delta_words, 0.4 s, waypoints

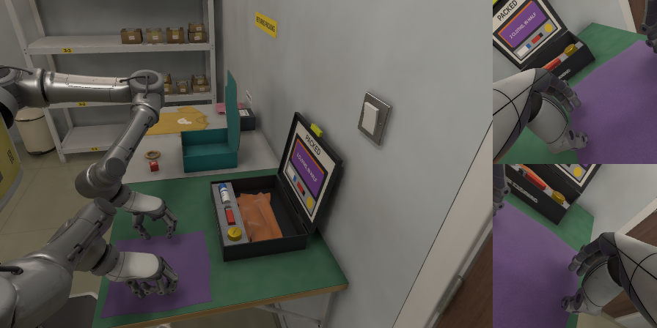R -206 657 469, 11 99 2, 98 -11 19, 44, tips 14 21 135, 26 80 136, 7 81 135, -11 43 71. L -242 655 650, 10 99 2, -98 10 -19, 43, tips 14 -21 134, 26 -81 135, 7 -81 135, -11 -43 72. Base. Camera 701, 1 53 85, 100 -2 0

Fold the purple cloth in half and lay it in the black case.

R left 2 down 22 away 2t500500500i500501500r500500499 L left 1 down 24 away 2 tipaway 0 open 1t500500500i500501500m500499500r501500500 B500500500
